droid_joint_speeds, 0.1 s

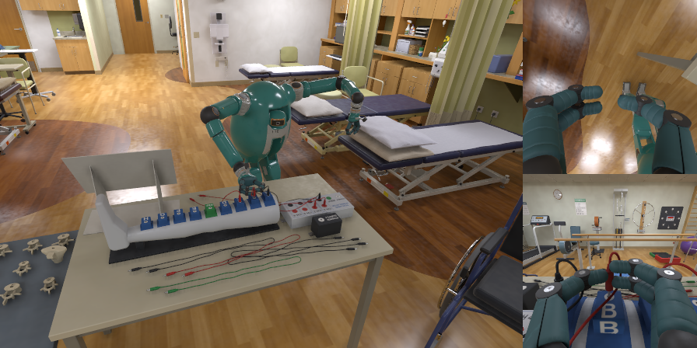R joints 82 87 -118 98 -33 -67 -121, 571 -576 202, 92 -39 3, -39 -92 5, 2, tips 0 -11 129, 12 8 130, -12 9 130. L joints 84 85 -70 106 -82 85 -49, 444 343 196, 0 0 -100, 1 -100 0, 18, tips 0 18 129, 12 -17 131, -12 -17 131. Torso joints 472. Base. Camera 1408 -1298 912, -65 59 -49, 66 75 2

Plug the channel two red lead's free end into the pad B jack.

[-0.04, -0.05, 0.00, -0.05, -0.01, -0.02, 0.03, 1.00, 0.000, 0.000, 0.000, 0.000, 0.000, 0.000, 0.000, 0.000, 0.000, 0.00, -0.01, 0.00, -0.01, 0.00, 0.00, 0.00, 0.85, 0.000, 0.000, 0.000, 0.000, 0.000, 0.000, 0.000, 0.000, 0.000, 0.000, 0.000, 0.000, 0.00]
